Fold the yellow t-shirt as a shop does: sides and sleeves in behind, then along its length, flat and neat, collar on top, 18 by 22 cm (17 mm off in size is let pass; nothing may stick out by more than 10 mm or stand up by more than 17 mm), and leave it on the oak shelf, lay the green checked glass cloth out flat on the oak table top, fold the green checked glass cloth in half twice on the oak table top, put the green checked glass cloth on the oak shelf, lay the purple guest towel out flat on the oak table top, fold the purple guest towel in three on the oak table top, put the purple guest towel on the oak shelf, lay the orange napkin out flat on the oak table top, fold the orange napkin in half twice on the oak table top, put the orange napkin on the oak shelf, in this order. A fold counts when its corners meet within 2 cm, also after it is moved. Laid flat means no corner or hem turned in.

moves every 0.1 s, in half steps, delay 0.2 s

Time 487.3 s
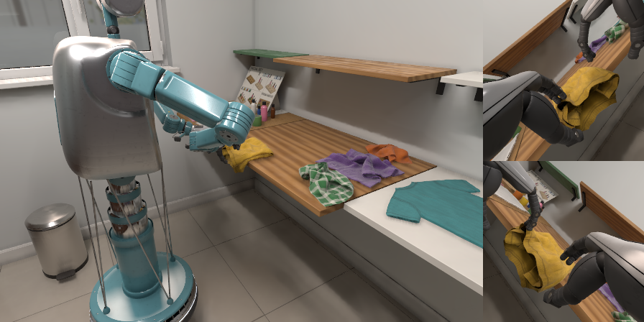C524 R482624544533585541553448567064t515507624i521586626m504586625e491564454 L464627575552585507416553488064t515493624i521413625m504413625e379573625

R478516490524498482500 L481508489504500470500e488524481
R483514490523500481500 L484508488505500471500
R483514493523500481500 L486510488505500471500
R485514494524500482500 L487510490504500470500
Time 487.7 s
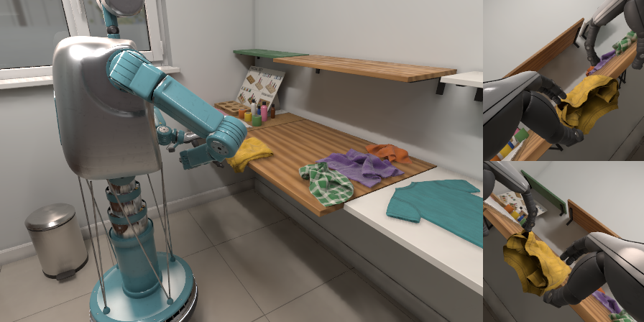C524 R478627542543571555544430556064t515507624i521586626m504586625e485573452 L460629573569571510429570490064t515493624i521413625m504413625e375579621

R485514494524500482500 L487508490504500470500
R485512494523500483500e472532521 L487508490505500471500
R487512495521500484500 L489508491504500472500
R489510496518500485500e471528511 L491508492504500477500
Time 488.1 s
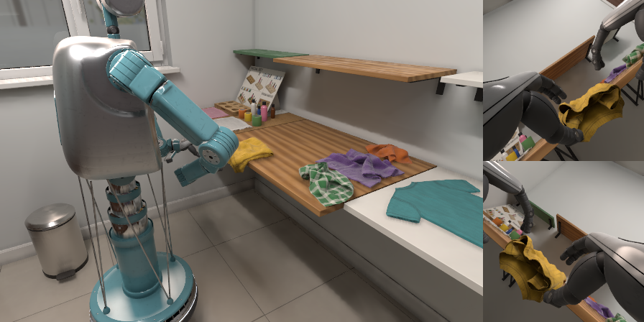C524 R475629541552554566533416542064t515507624i521586626m504586625e478581454 L458630570583554512446584492064t515493624i521413625m504413625e373585615

R492508498513500489500e472524500 L494504494502500485500
R497504498507500495500e481516496 L498502496501500491500
R498502499
hold
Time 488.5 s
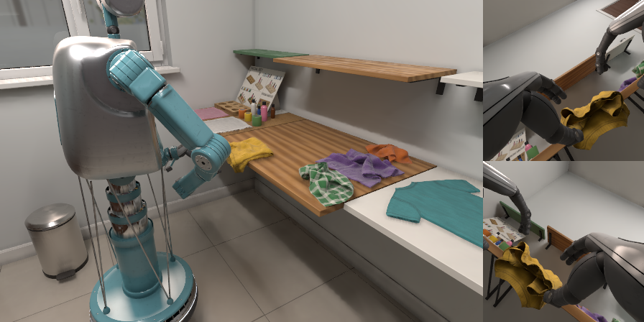C524 R472631541557539573524408530064t515507624i521586626m504586625e473586457 L456631569591539513462592495064t515493624i521413625m504413625e374589610

hold
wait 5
R502500501t500495500i500505500m500505500 L501500503t500505500i500495500m500496500
R503502502501502498500t500489500i500511500m500511500 L502502504t500510500i500490500m500490500
R504504505t500485499i500512500m500516500 L507502504501500498500t500515500i500485500m500485500
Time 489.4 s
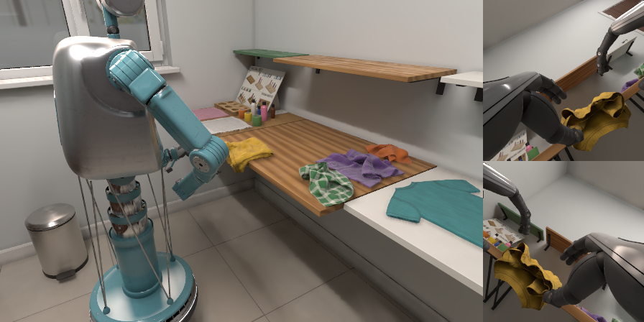C524 R472631540557538573524407530065t515507624i521586626m504587625e472587456 L456631569592537513463593495064t515493624i521413625m504413625e374590609

R506504506501502498500t500486498i500514498m500515500 L509504505t500515499m500485500
R508506507t500491499 L512504507499500497500i500492499m500490500
R509506508504500498500 L514504508500500496500i500496499
R508506509504500498500i500502500 L514504508
